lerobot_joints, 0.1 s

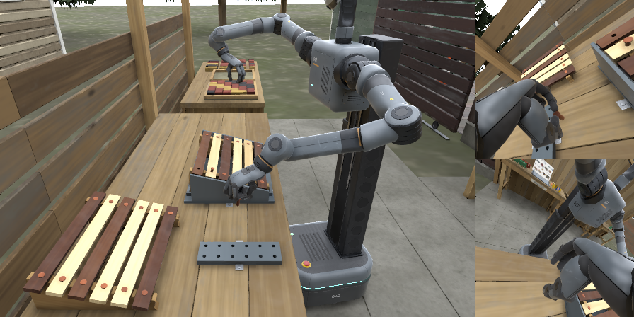R joints 101 98 -103 98 139 -104 -124, 418 -420 291, 0 1 -100, -77 64 1, 43, tips 17 17 124, 26 77 125, 6 76 125, -15 77 121. L joints 0 79 -25 112 31 -40 56, 552 411 106, 11 2 -99, -99 -10 -11, 1, tips 17 -32 108, 25 -56 109, 6 -44 68, -13 -42 60. Torso joints 707. Base. Camera 692 1239 702, -15 -87 -47, -99 17 -1
{"right_j1.pos": 100.5, "right_j2.pos": 98.1, "right_j3.pos": -103.0, "right_j4.pos": 97.5, "right_j5.pos": 138.6, "right_j6.pos": -104.1, "right_j7.pos": -123.8, "right_grip.pos": 45, "right_thumb_x.pos": 16.7, "right_thumb_y.pos": 17.3, "right_thumb_z.pos": 123.8, "right_index_x.pos": 26.2, "right_index_y.pos": 76.6, "right_index_z.pos": 124.6, "right_middle_x.pos": 5.6, "right_middle_y.pos": 76.4, "right_middle_z.pos": 124.5, "right_ring_x.pos": -15.2, "right_ring_y.pos": 76.5, "right_ring_z.pos": 121.1, "left_j1.pos": 0.0, "left_j2.pos": 78.5, "left_j3.pos": -25.4, "left_j4.pos": 112.4, "left_j5.pos": 31.3, "left_j6.pos": -40.2, "left_j7.pos": 56.3, "left_grip.pos": 1, "left_thumb_x.pos": 17.2, "left_thumb_y.pos": -32.2, "left_thumb_z.pos": 107.6, "left_index_x.pos": 24.8, "left_index_y.pos": -56.1, "left_index_z.pos": 108.8, "left_middle_x.pos": 5.6, "left_middle_y.pos": -43.8, "left_middle_z.pos": 67.5, "left_ring_x.pos": -13.4, "left_ring_y.pos": -41.6, "left_ring_z.pos": 59.6, "t1.pos": 707.3, "forward.pos": 0.0, "left.pos": 0.0, "turn_left.pos": 0.0}

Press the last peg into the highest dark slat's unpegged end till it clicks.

{"right_j1.pos": 100.5, "right_j2.pos": 98.0, "right_j3.pos": -103.0, "right_j4.pos": 97.4, "right_j5.pos": 138.7, "right_j6.pos": -104.1, "right_j7.pos": -123.8, "right_grip.pos": 44, "right_thumb_x.pos": 16.7, "right_thumb_y.pos": 17.4, "right_thumb_z.pos": 123.8, "right_index_x.pos": 26.2, "right_index_y.pos": 76.8, "right_index_z.pos": 124.6, "right_middle_x.pos": 5.6, "right_middle_y.pos": 76.5, "right_middle_z.pos": 124.5, "right_ring_x.pos": -14.9, "right_ring_y.pos": 76.1, "right_ring_z.pos": 121.1, "left_j1.pos": 7.2, "left_j2.pos": 76.3, "left_j3.pos": -29.6, "left_j4.pos": 113.3, "left_j5.pos": 33.2, "left_j6.pos": -40.2, "left_j7.pos": 50.0, "left_grip.pos": 0, "left_thumb_x.pos": 18.0, "left_thumb_y.pos": -34.3, "left_thumb_z.pos": 106.6, "left_index_x.pos": 24.8, "left_index_y.pos": -54.0, "left_index_z.pos": 107.8, "left_middle_x.pos": 5.6, "left_middle_y.pos": -43.8, "left_middle_z.pos": 67.4, "left_ring_x.pos": -13.4, "left_ring_y.pos": -41.7, "left_ring_z.pos": 59.5, "t1.pos": 707.3, "forward.pos": 0.0, "left.pos": 0.0, "turn_left.pos": 0.0}
